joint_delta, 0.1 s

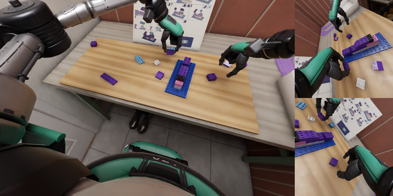R joints 46 52 -29 118 55 -79 19, 521 -197 95, 1 0 -100, 92 39 1, 32, tips 16 15 124, 15 79 125, 6 43 74, -10 40 66, -22 39 60. L joints 97 29 -87 71 114 -64 -50, 586 37 99, 1 0 -100, -8 100 0, 14, tips 15 -26 124, 15 -67 125, 7 -44 69, -10 -40 61, -21 -39 55. Torso joints 210. Base. Camera 141 19 421, 46 16 -87, 25 -97 -4

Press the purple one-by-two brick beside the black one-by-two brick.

R500499499499499501499501t500501500i500500500m500500500r500500500l500500500 L517530497602502501540486t502478494i503522493m500500498r500500498l500500499 B500500500
